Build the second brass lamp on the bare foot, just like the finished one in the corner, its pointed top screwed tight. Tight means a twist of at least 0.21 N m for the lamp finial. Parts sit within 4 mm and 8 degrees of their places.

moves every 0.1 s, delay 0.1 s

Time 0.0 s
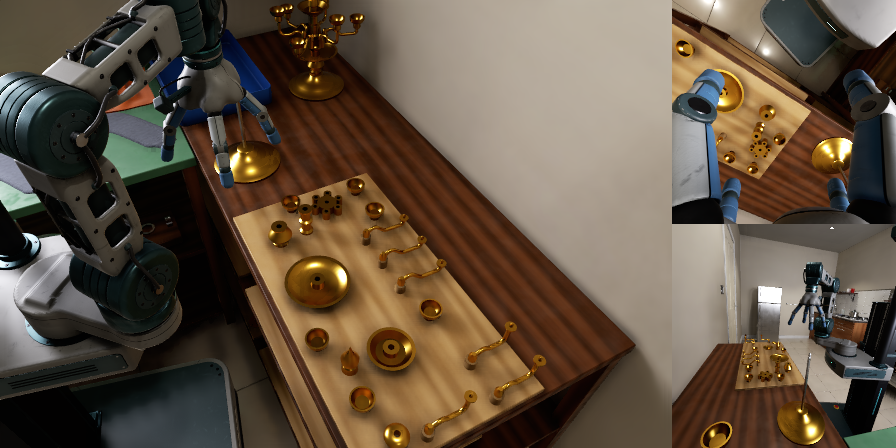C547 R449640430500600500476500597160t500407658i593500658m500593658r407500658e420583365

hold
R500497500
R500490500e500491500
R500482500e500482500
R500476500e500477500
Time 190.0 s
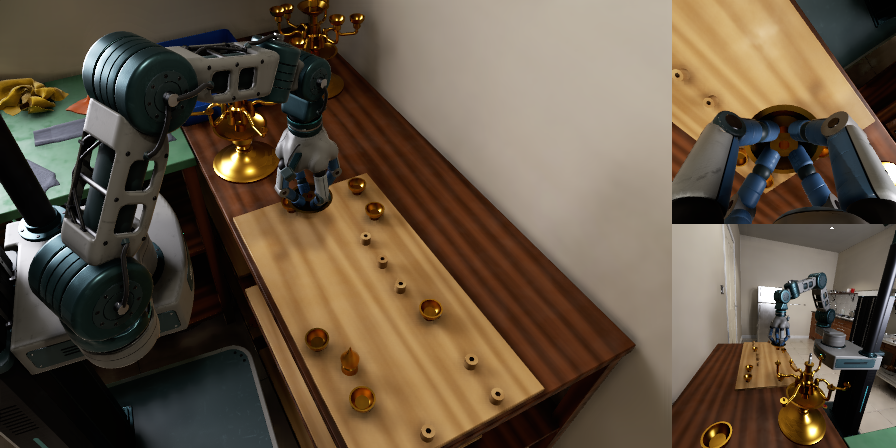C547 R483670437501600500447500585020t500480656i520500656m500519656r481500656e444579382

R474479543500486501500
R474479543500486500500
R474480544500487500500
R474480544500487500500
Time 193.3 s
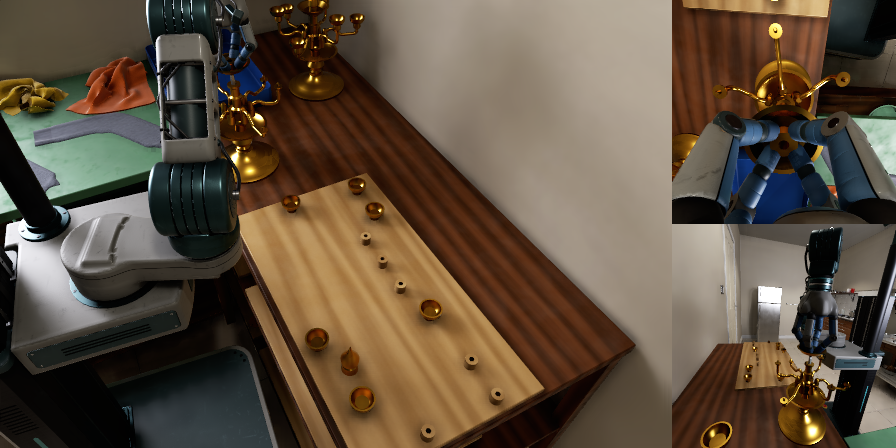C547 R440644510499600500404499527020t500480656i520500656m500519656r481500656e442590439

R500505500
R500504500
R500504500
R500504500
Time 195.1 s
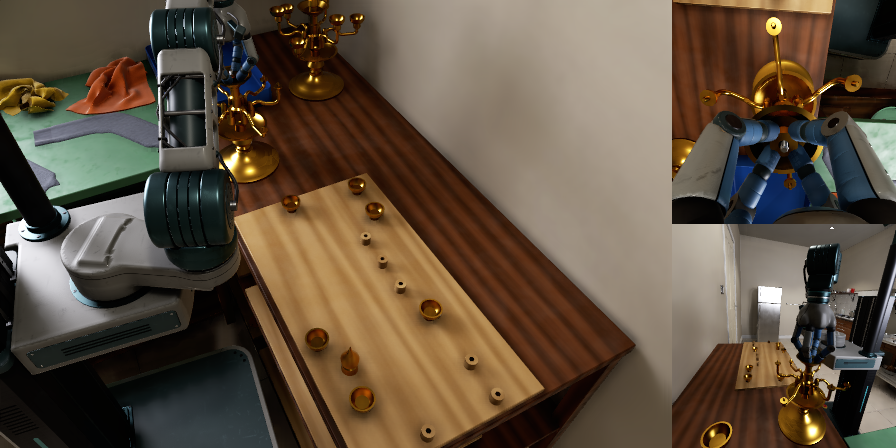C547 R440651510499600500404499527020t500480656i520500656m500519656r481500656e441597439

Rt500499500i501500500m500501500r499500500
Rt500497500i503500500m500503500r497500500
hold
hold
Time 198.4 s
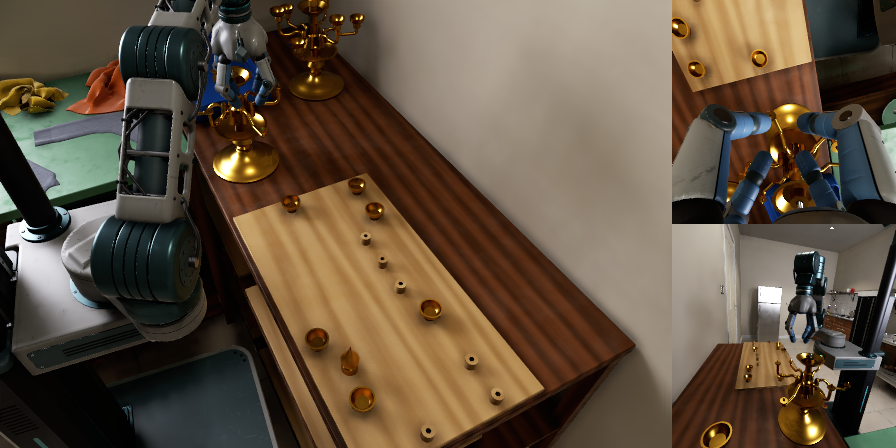C547 R455647476500600500418500558046t500468657i532500657m500532658r467500657e439592406

R509507483500505500500e501492482
R507506483500505500500e504485480
R506504481500505501500e502488483
R508506480500506501500e500489483
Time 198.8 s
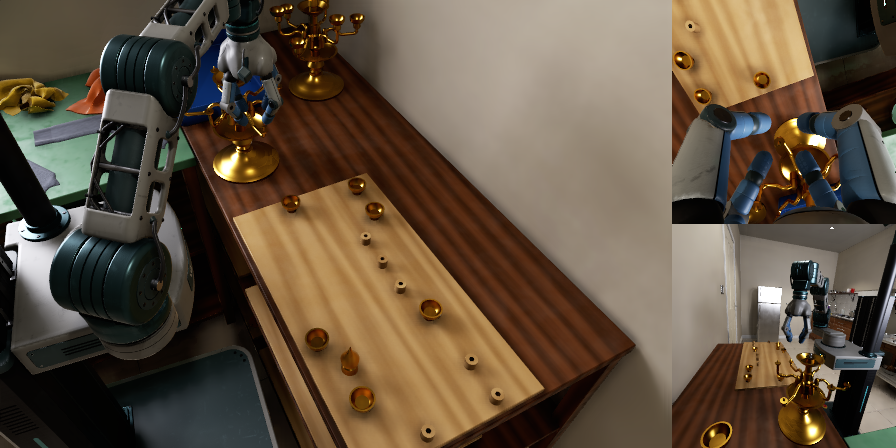C547 R458649468500600500423500564046t500468657i532500657m500533658r467500657e438588398

R514511469500510500500e498481474
R519515456500513500500e498476467
R522516450500514500500e498478465
R522515451500514500500e499480467
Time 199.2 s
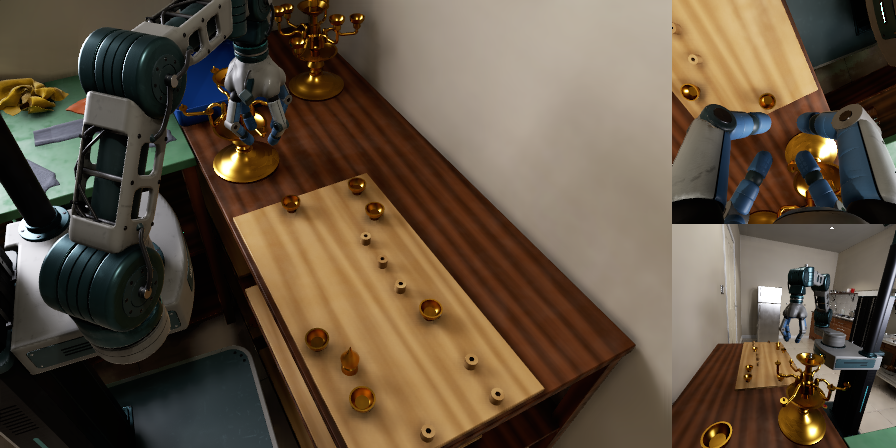C547 R464655453500600500434499575046t500468657i532500657m500533658r467500657e437579385

R521516451499515500500e500483470
R521517451499515500500e501486473
R521517451499514500500e500489475
R521516451499514500500
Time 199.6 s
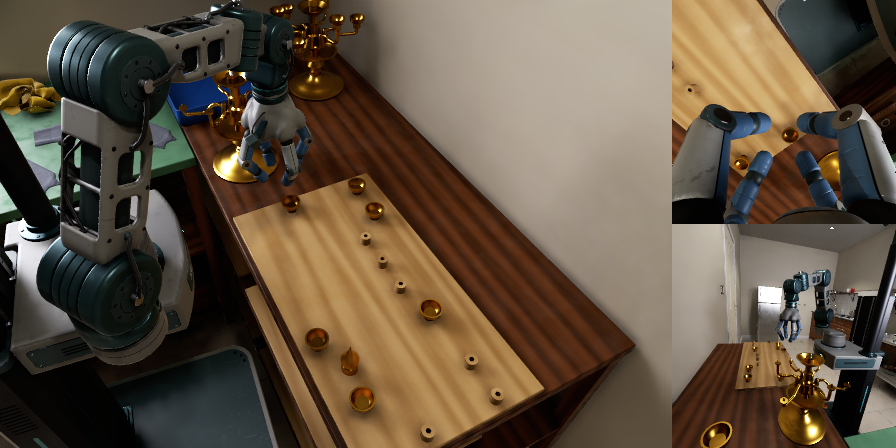C547 R473662433499600500452499588046t500468657i532500657m500533658r467500657e437573373

R521516451499515500500
R521516451500515499500
R521516451500514499500
R522517451499514500500
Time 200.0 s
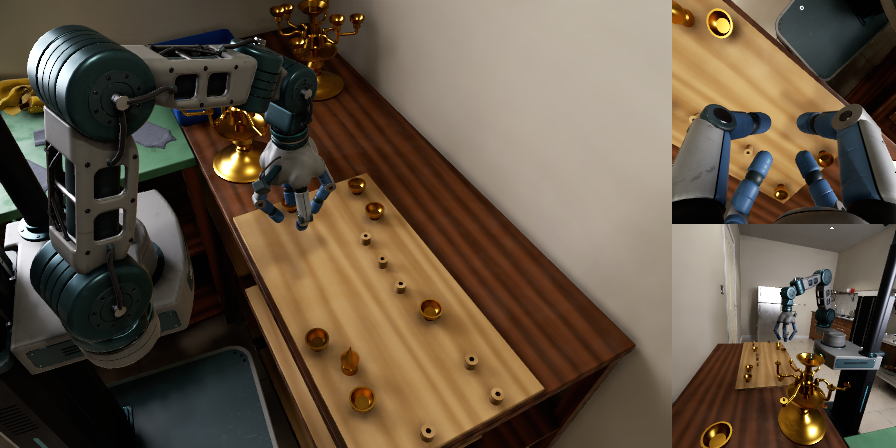C547 R483670409500600501474499596046t500468657i532500657m500533658r467500657e436572365

R522517451499515500500
R521517451500515500500
R521516451500514499500
R521516452499514499500e506507489
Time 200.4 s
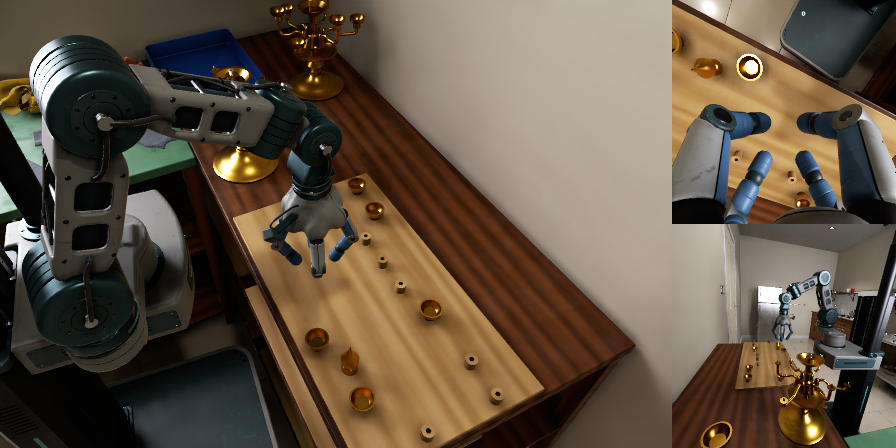C547 R491676391499600501492499600046t500468657i532500657m500533658r467500657e438574360

R521516453499515499500
R520516454500514500500
R518514459500512500500
R515511467500510499500
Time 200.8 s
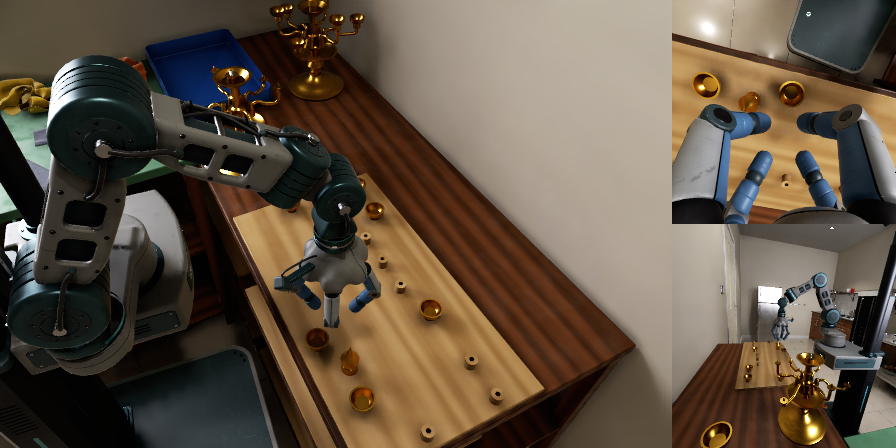C547 R500683371499600501513500599046t500468657i532500657m500533658r467500657e444577355

R510507477499506499500
R507505485
R504503493
hold
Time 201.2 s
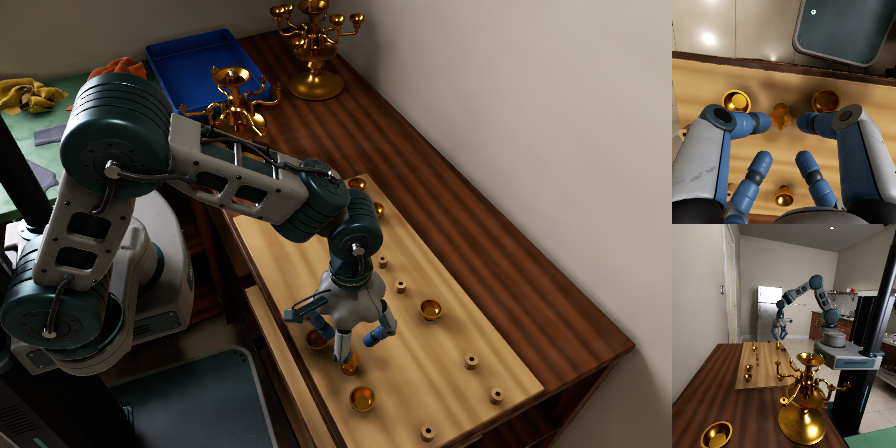C547 R504686362500600500520500598046t500468657i532500657m500533658r467500657e446579353

hold
hold
hold
hold
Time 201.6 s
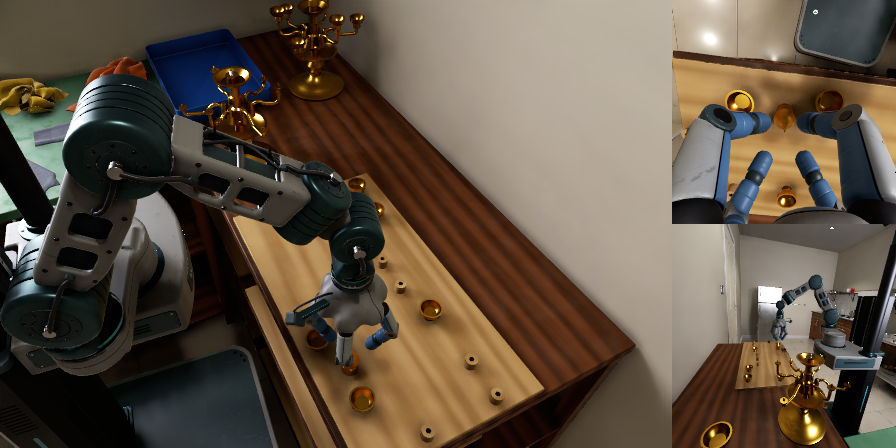C547 R504686361500600500520500598046t500468657i532500657m500533658r467500657e446579353

R500506500500501500500
R500513500500502500500
R500521500500503500500
R500525500
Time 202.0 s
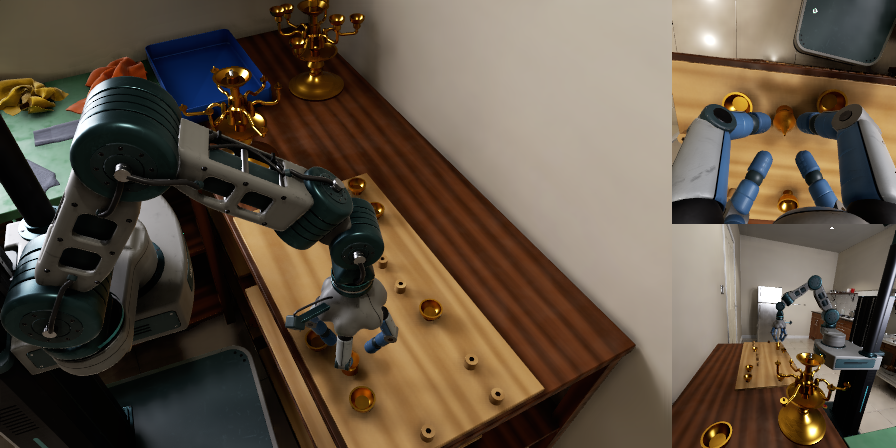C547 R504691362500600500523500597046t500468657i532500657m500533658r467500657e449580354

R500526500e511512501
R500524500e510512500
R499518500e508508501
R500511500e506504500
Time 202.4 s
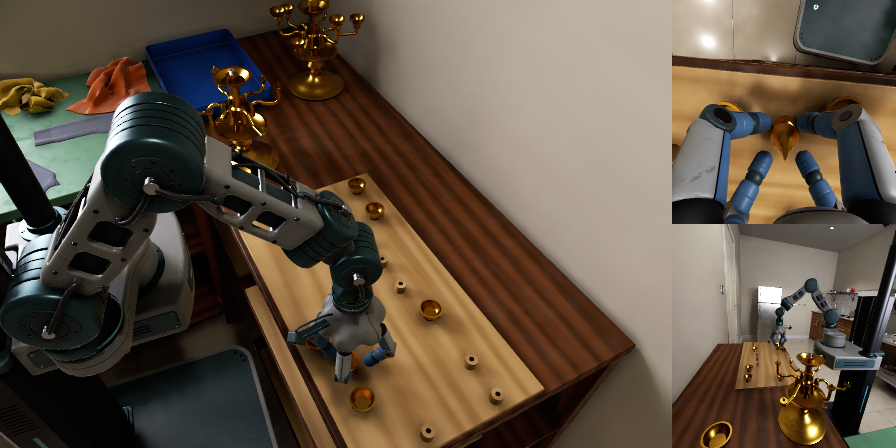C547 R504701361500600500523500597046t500468657i532500657m500533658r467500657e454585354

R500505500500501500500e502502500
Re500501499
hold
hold
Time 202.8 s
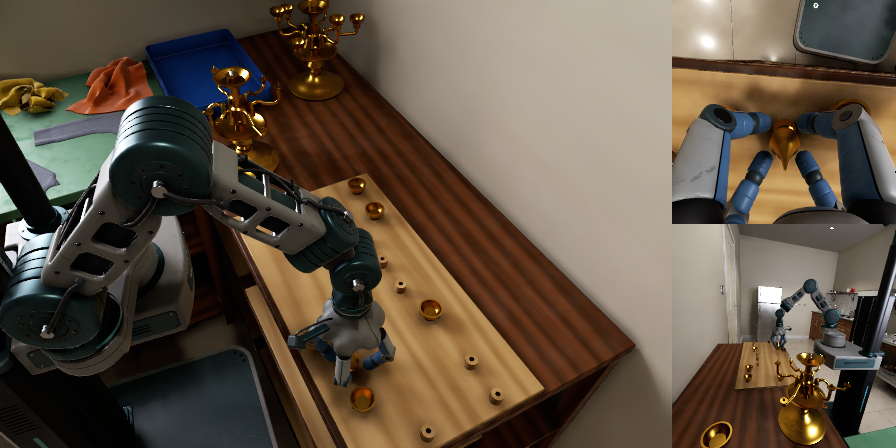C547 R504702361500600500524500597046t500468657i532500657m500533658r467500657e454586354

Rt500504500i496500500m500495500r505500500
hold
Rt500504500m500495500
Rt500504500i496500500m500495500r505500500
Rt500504500i496500500m500495500r505500500
